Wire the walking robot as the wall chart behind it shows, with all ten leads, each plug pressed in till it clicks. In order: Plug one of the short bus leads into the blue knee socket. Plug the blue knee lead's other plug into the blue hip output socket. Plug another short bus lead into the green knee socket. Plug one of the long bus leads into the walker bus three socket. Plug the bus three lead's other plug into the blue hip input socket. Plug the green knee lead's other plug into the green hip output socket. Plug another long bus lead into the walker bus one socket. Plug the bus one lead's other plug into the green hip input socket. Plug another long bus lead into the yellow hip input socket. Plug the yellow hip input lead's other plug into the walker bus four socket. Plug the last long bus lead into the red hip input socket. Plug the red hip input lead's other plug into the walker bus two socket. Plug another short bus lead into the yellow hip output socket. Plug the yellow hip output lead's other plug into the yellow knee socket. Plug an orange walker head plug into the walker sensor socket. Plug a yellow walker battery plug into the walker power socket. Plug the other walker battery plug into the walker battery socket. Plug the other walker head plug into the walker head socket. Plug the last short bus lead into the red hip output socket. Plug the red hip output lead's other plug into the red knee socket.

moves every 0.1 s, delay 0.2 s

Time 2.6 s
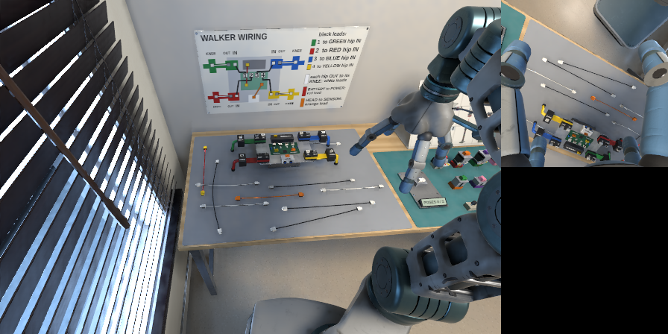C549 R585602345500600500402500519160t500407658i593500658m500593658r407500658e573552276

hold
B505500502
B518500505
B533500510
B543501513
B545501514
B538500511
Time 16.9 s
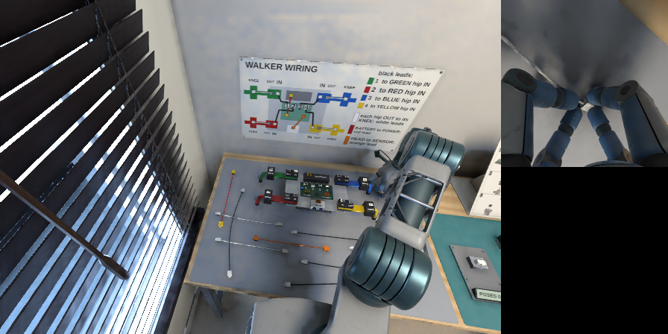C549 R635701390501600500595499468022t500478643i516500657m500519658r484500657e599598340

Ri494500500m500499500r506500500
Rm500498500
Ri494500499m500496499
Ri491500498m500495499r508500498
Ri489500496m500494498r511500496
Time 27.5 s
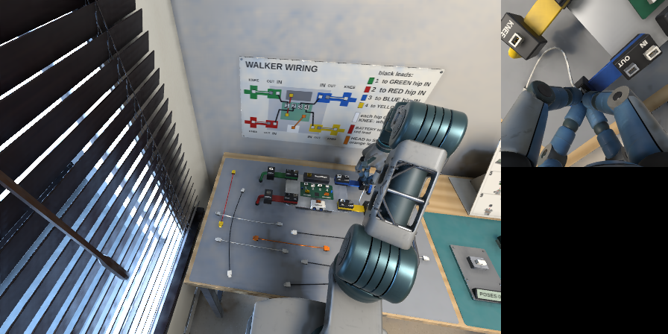C549 R610677388500600498515502599013t500483657i510500657m500515658r491500658e581575334

R501481500501495500500
R504481497501494500500t500498500
R508482495500493500500t500498501
R513482491500492500500
R520482487500491500500t500499501
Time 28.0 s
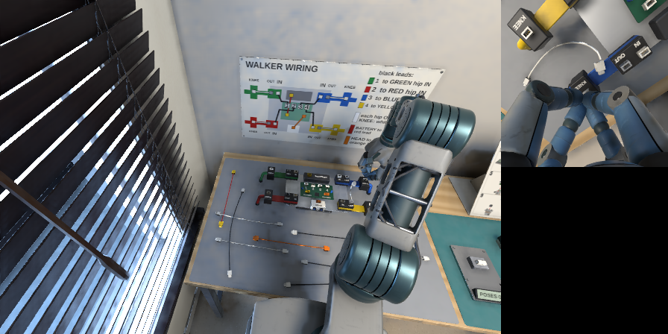C549 R612668388500600501504499600013t500483656i510500657m500515658r491500658e581571330

R525482483500490500500
R528482482500490500500
R526483483499490500500
R522486486499491500500
R516489490500493500500
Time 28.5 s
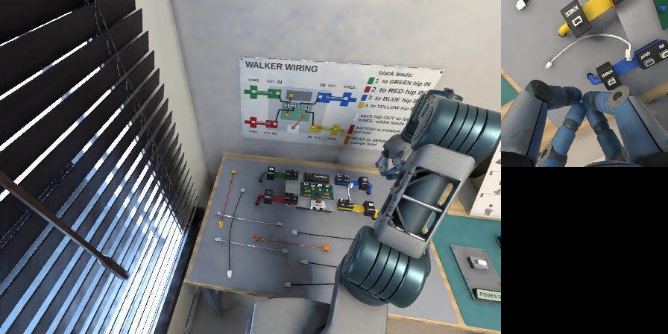C549 R624658379500600501486499599014t500482657i510500657m500515658r491500658e586567323

R508494495
hold
hold
hold
hold
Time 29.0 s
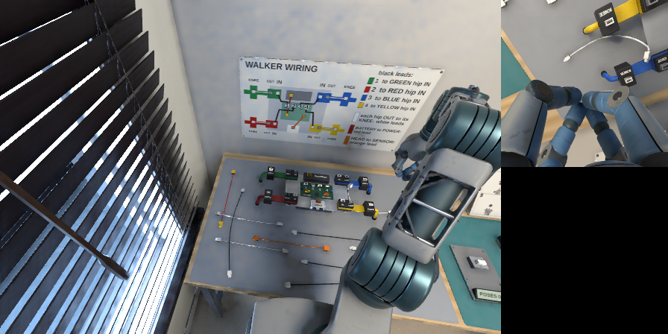C549 R629655376500600501480499598014t500482657i510500657m500515658r491500658e588567321

hold
hold
hold
hold
B505500500
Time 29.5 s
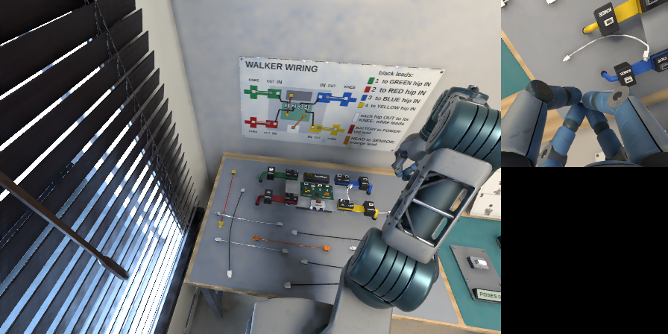C549 R628655377500600501480499598014t500482657i510500657m500515658r491500658e588567321

B516500500
B526500501
B526500503
B515500503
hold
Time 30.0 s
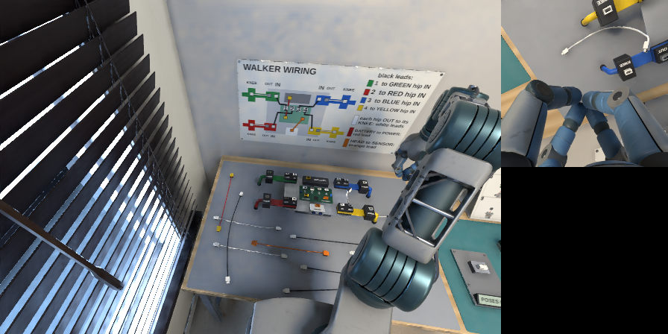C549 R628656376500600500480500598014t500482657i510500657m500515658r491500658e588567320

hold
hold
hold
hold
hold
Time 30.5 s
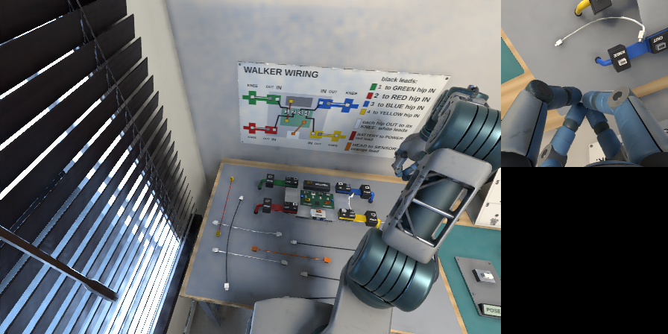C549 R628655376500600501480499598014t500482657i510500657m500515658r491500658e588567321

hold
hold
hold
hold
R500500499500502500500
R501500498500507500500
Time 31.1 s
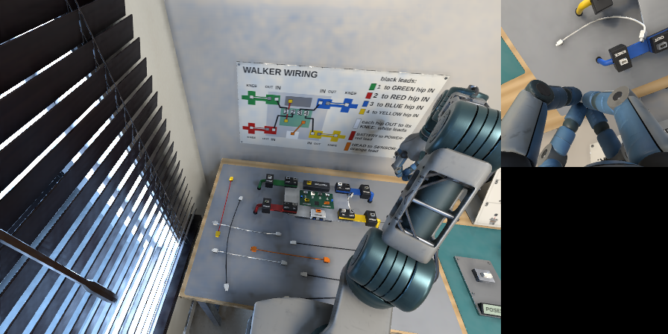C549 R628655377500600501480499598014t500482657i510500657m500515658r491500658e588567321

R502501497500512500500e504499497
R503501496500517500500
R504501494500522500500e508499493
R504501493500526500500e510498491
R505502491500530501500e511498490
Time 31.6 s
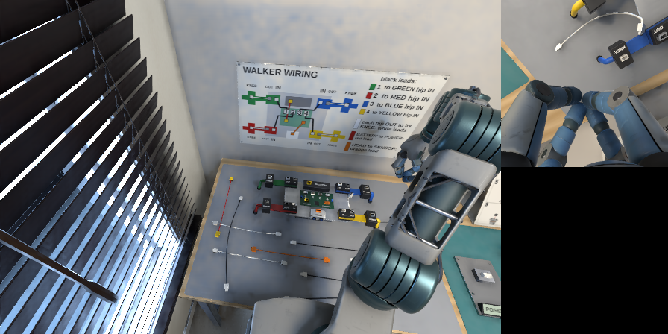C549 R629656375500600501501499600014t500482657i510500657m500515658r491500658e590566319

R504502490500534501500e510498489
R503503488500536500500e510498487
R504503486500538500500e510497485
R504502486501539500500e509497484
R502502485500538501500e508498484
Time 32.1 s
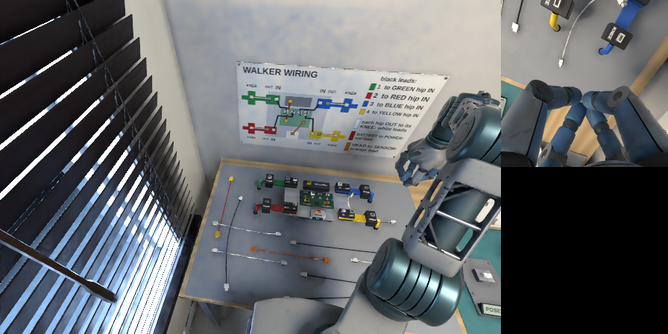C549 R631657370501600500557500582014t500482657i510500657m500515658r491500658e595565312

R501502485500537501500e508498484
R501502485500535500500e507498484
R501502485500533500500e506498484
R500502486500530501500e505498486
R500501488500525501500e504498488
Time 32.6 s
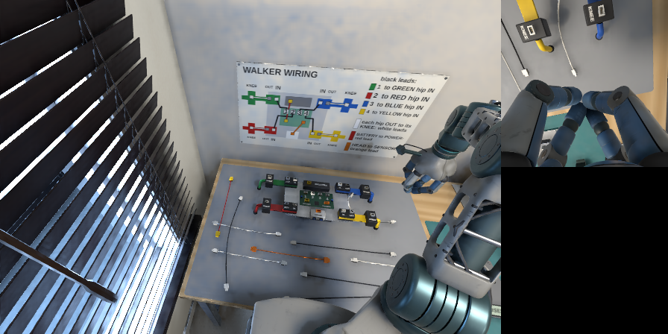C549 R632658362501600500596499527014t500482657i510500657m500515658r491500658e599564304

R499501491500520500500e503499489
R499501493500515500500
R500501495500510500500
R500501498500505500500
hold
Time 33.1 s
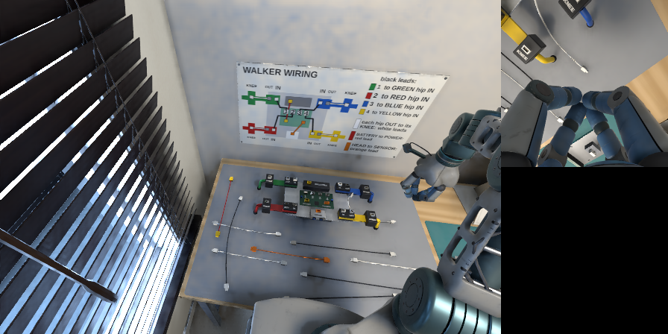C549 R632659356500600500599500488014t500482657i510500657m500515658r491500658e600563300

hold
Rt500488500i506500500m500506500r494500500
Rt500489500
Rt500474506i506500500m500506499r494500500
Rt500474505i506500500m500506499r494500500
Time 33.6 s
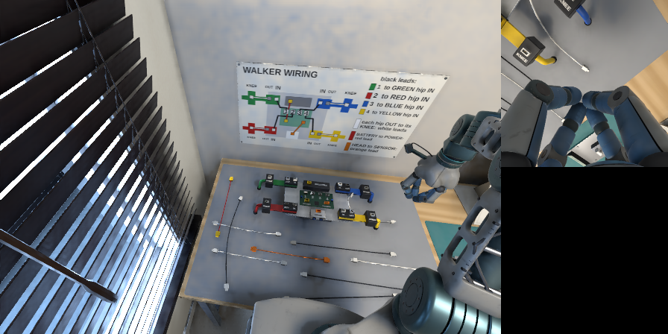C549 R632659356500600500599500486022t500476657i512500657m500517658r488500658e600563299

Rt500473504i506500500m500506500r494500500
Rt500473500i507500500m500506499r494500500
Rt500473498i506500500m500506499r494500499
Rt500475496m500506499
Rt500481497m500508500r497500500
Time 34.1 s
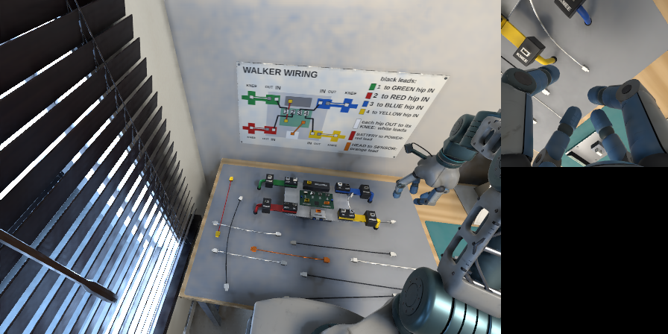C549 R632659356500600500599500486071t500436663i521500657m500526657r480500658e600563299

Rt500487498m500509501
Rt500490498m500510501
Rt500493498m500510501
R500501500m500510500
R502511501m500508500
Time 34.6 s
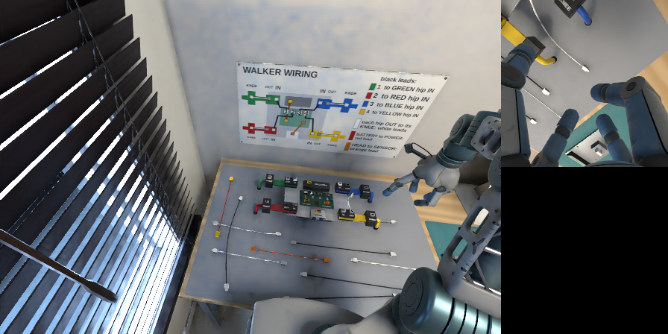C549 R632659356500600500599500486109t500409658i524500657m500538657r476500658e600563299

R503523503
R504533504
R503537503
R502537501501500500500
R501536501
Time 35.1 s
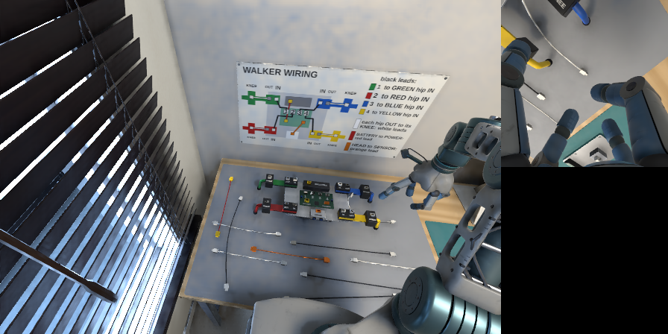C549 R634672357500600499599500486121t500407657i524500657m500547657r476500658e603568305

R500535500
R500535500e508517511
R500532500e508517509
R500527500
R500516500
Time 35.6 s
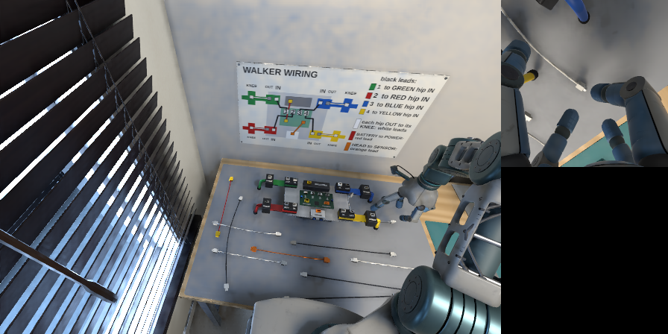C549 R634689358500600500599500486121t500407657i524500657m500547657r476500658e608576312

hold
hold
hold
R496506497500498500500
R494512494500497500500
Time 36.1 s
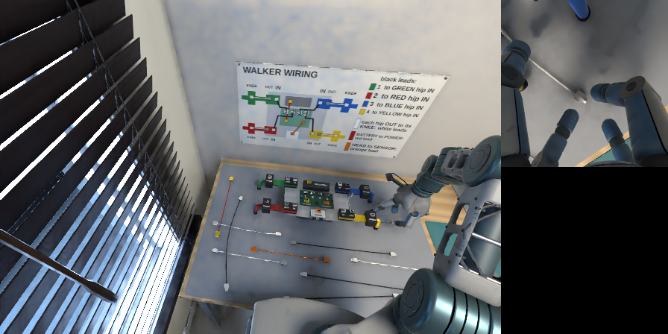C549 R634695358500600500599500486121t500407657i524500657m500547657r476500658e609578313

R496515495500497500500
R499513497500497500500
R500507499
hold
hold
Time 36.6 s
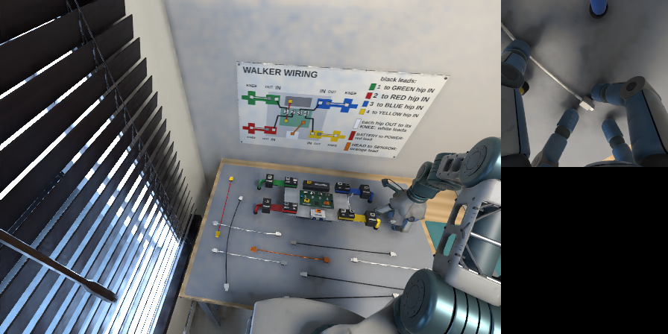C549 R632701356500600500600500491122t500406657i524500657m500547657r476500657e609581315

Ri494500500
Rr506500500
R500501500i494500500
Ri494500500
R500502501i494500500r504500500
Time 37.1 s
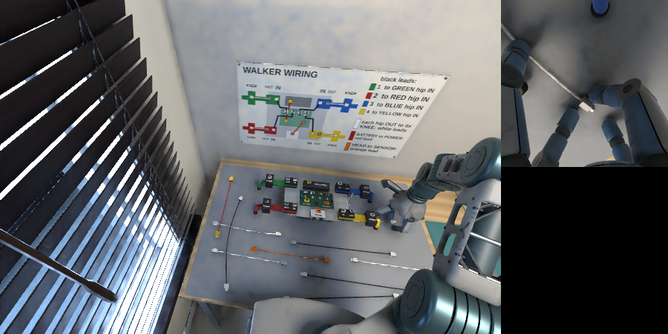C549 R632700356500600500600500490122t500406657i518500657m500547657r478500658e609581315

Ri494500500
Ri493500499
Ri494500498
Ri495500499
hold
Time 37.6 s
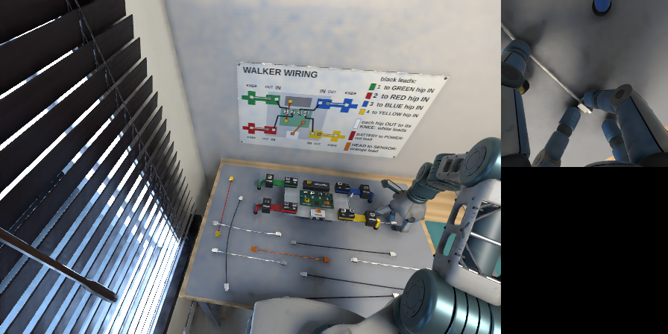C549 R632700356500600500600500490122t500406657i509500656m500547657r479500659e609581315

Ri499500500
hold
hold
hold
hold
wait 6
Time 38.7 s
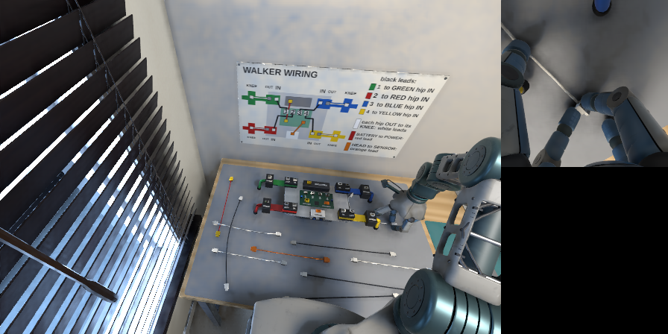C549 R632700356500600500600500490122t500406657i508500656m500547657r479500659e609581315

hold
hold
R500501502
hold
hold
R500500501
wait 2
Rr506500500
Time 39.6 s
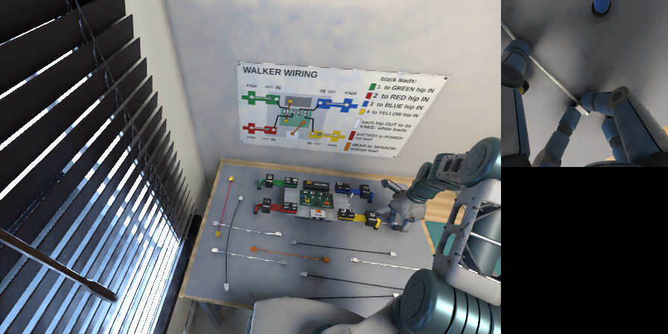C549 R632700356500600500600500491122t500406657i508500656m500547657r481500658e609580315

Ri499500499
Ri498500499r506500500
Rr506500499
Ri496500498r508500498
Ri495500497
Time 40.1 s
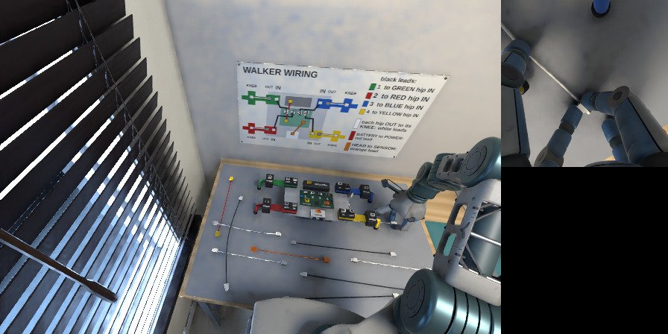C549 R632700356500600500600500491122t500406657i509500657m500547657r483500660e609580315

Ri493500497r507500498
Ri492500496
Ri491500496
hold
Ri491500495
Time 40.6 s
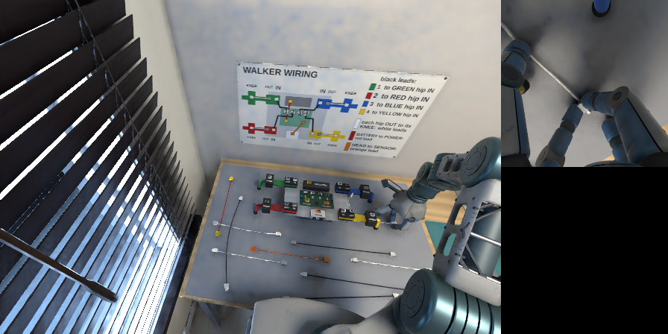C549 R632700356500600500600500491122t500406657i508500656m500547657r484500660e609580315

hold
hold
R500497501i493500495
R500491501
R500483500
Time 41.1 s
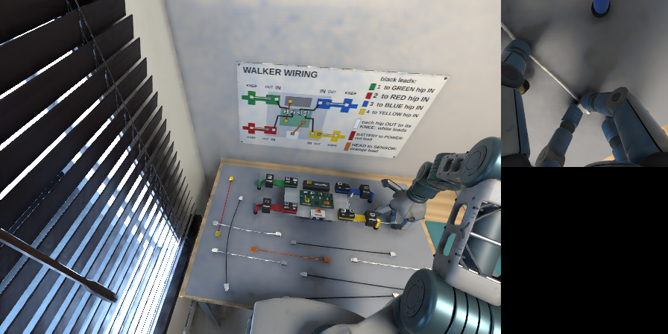C549 R632700356500600500600500491122t500406657i507500656m500547657r483500661e609580314

R500477500
R500466500
R500456500
R500449500i500500501
R500447500
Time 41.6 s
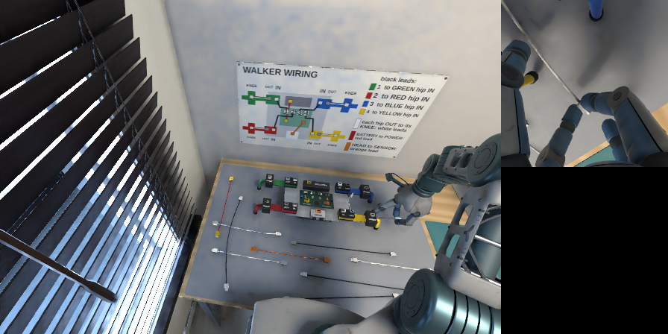C549 R632687356500600501600500491121t500406657i507500656m500547657r483500661e605571308

R500446500i500500501r507500498
R500446500i497500499e491486481
R500446501i494500497r506500498e492489483
R500447501499499500500i491500495r506500498
R500449503499494500500
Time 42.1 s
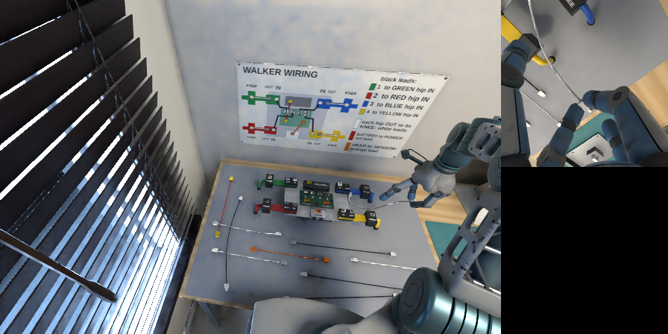C549 R632655356500600501600500491122t500406657i511500658m500547657r486500660e599562297

R501453506499488500500
R503467509499479500500
R505481513499471500500
R505492515499466501500
R505496515500465500500
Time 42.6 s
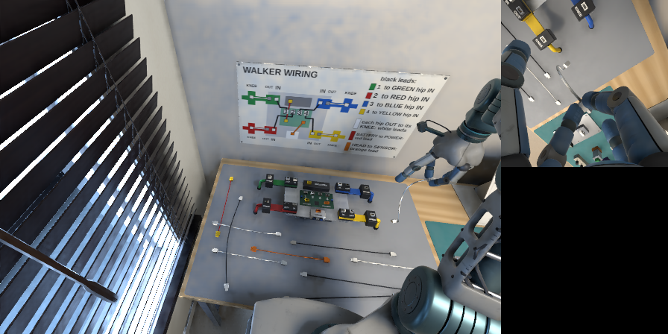C549 R633634359500600500598499520122t500406657i509500657m500547657r485500661e597560297

R505498514500465500500
R505497514500465500500
R505497515500465500500
R505497515500465500500
R504498514500466500500
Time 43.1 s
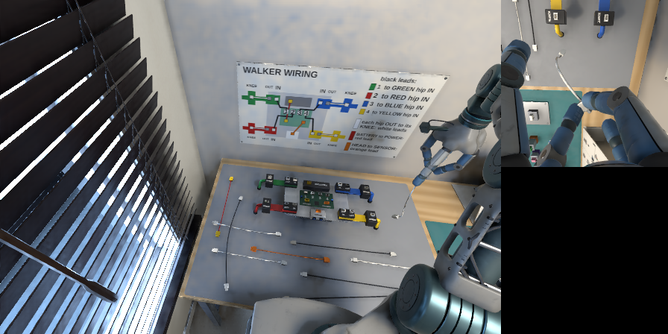C549 R636633367500600500565500576122t500406657i509500657m500547657r485500661e601565304

R504498513500468500500
R504498511500473499500
R503498508500480499500
R500499504501490500500e505505502
R500500501500497500500
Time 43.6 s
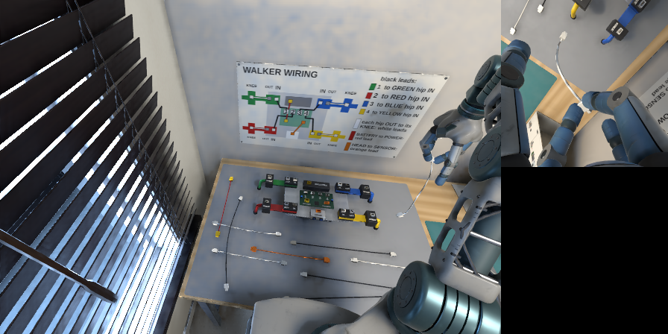C549 R638631373500600500520500598122t500406657i509500657m500547657r485500661e602570311

R501500499500500500500
hold
hold
hold
hold
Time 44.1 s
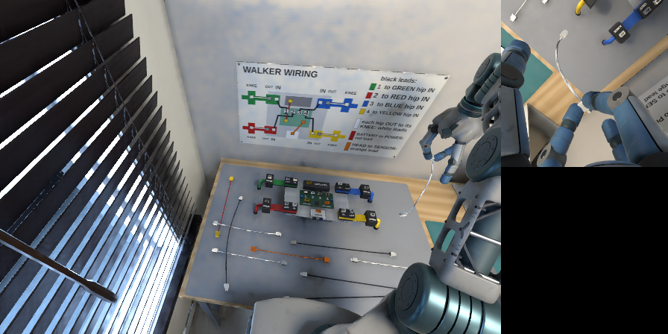C549 R638631373500600500514500599122t500406657i509500657m500547657r485500661e603571310

hold
hold
hold
hold
R499509504500495500500
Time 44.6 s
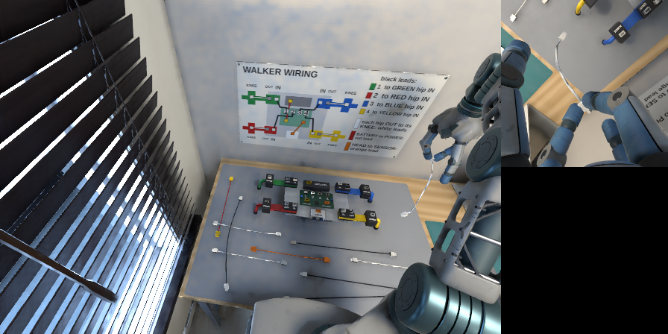C549 R638631373500600500515500599122t500406657i509500657m500547657r485500661e603571311

R498519508500489500500
R497531513500483500500
R496537516500480500500
R493542515500482500500
R489543512501487499500
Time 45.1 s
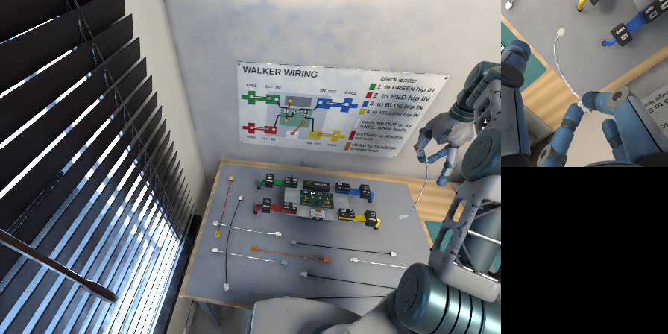C549 R637643378500600500492500600122t500406657i509500657m500547657r485500661e604575315

R483539503501498499500
R478533495501509500500
R476528490501516500500
R475525489500518500500
R474522491500516500500e492497494
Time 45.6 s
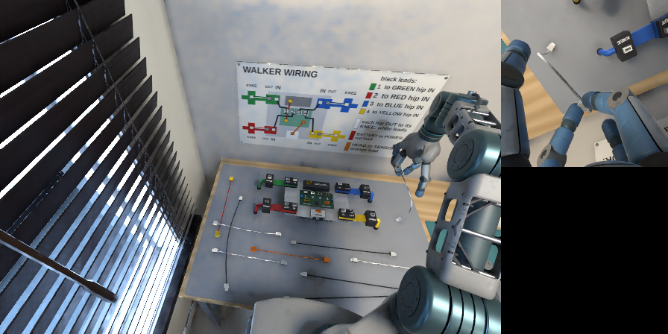C549 R629661380500600500490500600122t500406657i509500657m500547657r485500661e601576315

R473519493500513500500
R474514493500508501500
R474510496500505501500
R475507497
R477506498
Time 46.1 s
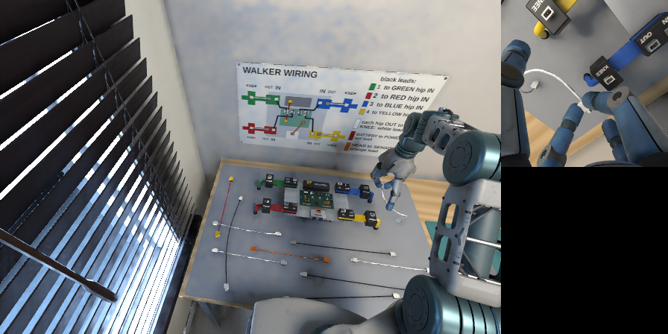C549 R614672376500600500515500599122t500406657i509500657m500547657r485500661e596574314

R486503499
hold
hold
R500500500
hold
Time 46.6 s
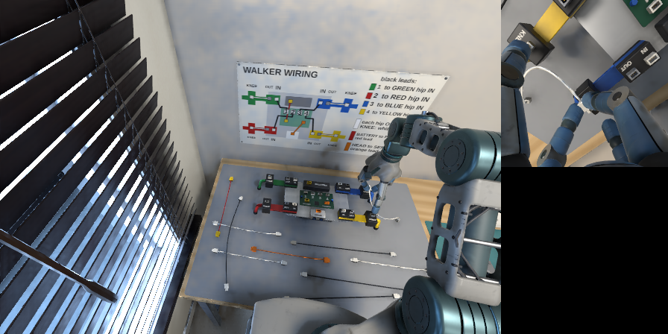C549 R607674375500600500515500599122t500406657i509500657m500547657r485500661e593573314

hold
hold
hold
Ri498500499
Rt500506500i497500498
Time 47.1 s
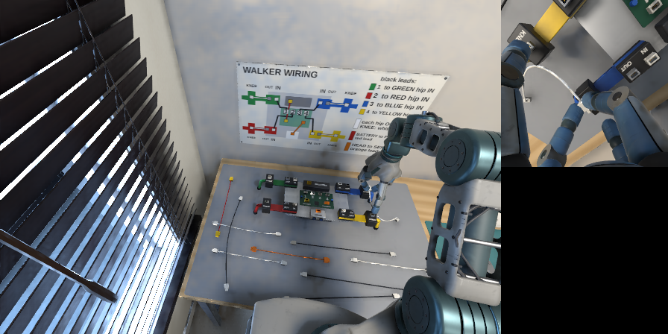C549 R607674375500600500515500599122t500406657i509500657m500547657r485500661e593573314

Rt500526507i495500497r507500498
Rt500527506i493500495
Rt500527504i491500494r507500498
Rt500528501i489500494
Rt500527499i488500494
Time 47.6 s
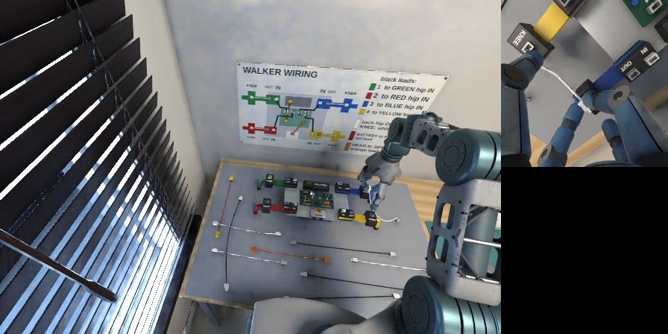C549 R607674375500600500515500599093t500435663i509500656m500547657r486500662e593573314

Rt500527496i489500495
Rt500525494r508500497
Rt500519495i490500496
hold
hold
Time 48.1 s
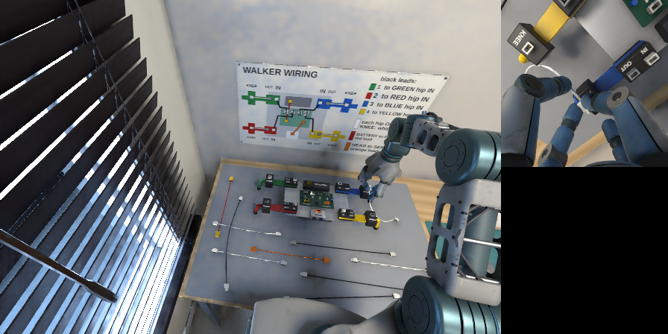C549 R607674375500600500515500599053t500475659i507500656m500547657r484500663e593573314

hold
R499500500492500501500
R498500500485500502500
R498503502481500502500
R499505502481500502500
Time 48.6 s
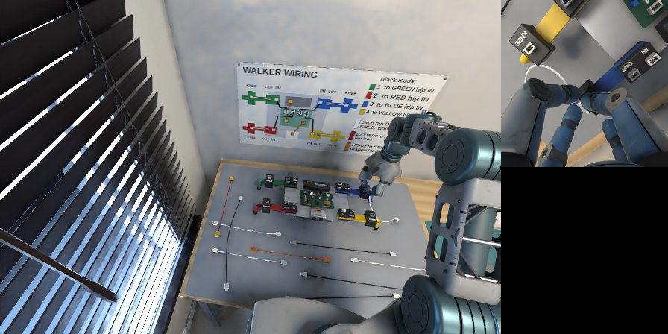C549 R607674375498599490515510598049t500479658i507500657m500547657r484500663e593576319

R501507502481500502500
R501508503482499502500
R498508503488500502500
R496510500493500501500i501500499m500502501
R497511497i504500500m500505502
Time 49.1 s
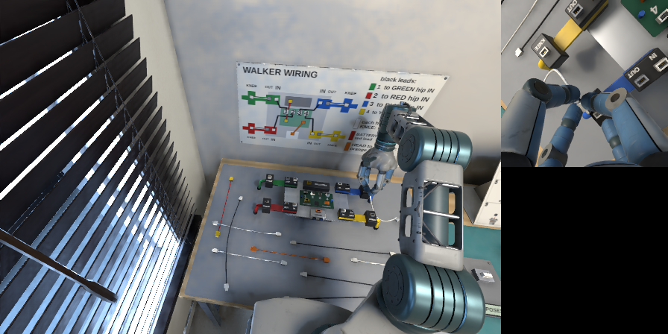C549 R608675376494592462514538591046t500479658i507500657m500545656r484500663e589592338

R497511498i505500500
R497509498i501500499e486505514
Ri495500496m500510502e483502516
R496508497i489500494m500513502r505500498
hold
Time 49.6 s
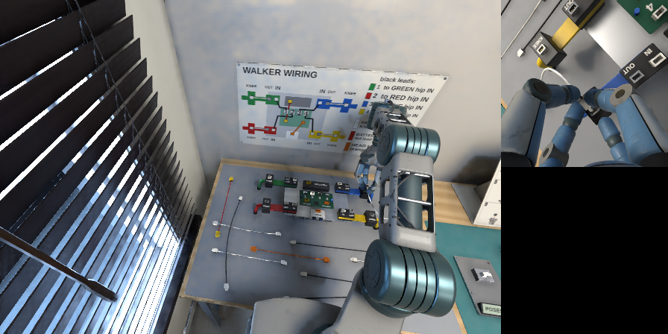C549 R608676378494592460514540591039t500479658i513500658m500538654r489500661e583594345

R499505495498500500500i493500499m500505502
R499502497m500500502r506500498
Rm500497501
Ri493500498
Ri490500496m500495499
